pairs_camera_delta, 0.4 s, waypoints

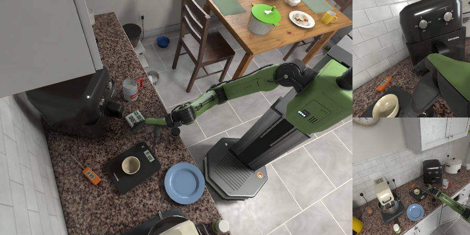R -147 98 933, -51 84 19, -84 -53 10, 96, tips 15 -12 123, 21 106 124, 4 106 126, -13 107 122. Camera 1004, 12 -48 -87

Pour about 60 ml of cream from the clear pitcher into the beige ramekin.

position x=+6 y=-95 z=+21 rotation rx=-0.4 ry=-3.7 rz=+6.2 thumb thumb_x=+0 thumb_y=+0 thumb_z=+0 index index_x=+0 index_y=+0 index_z=+0 middle middle_x=+0 middle_y=+0 middle_z=+0 ring ring_x=+0 ring_y=+0 ring_z=+0
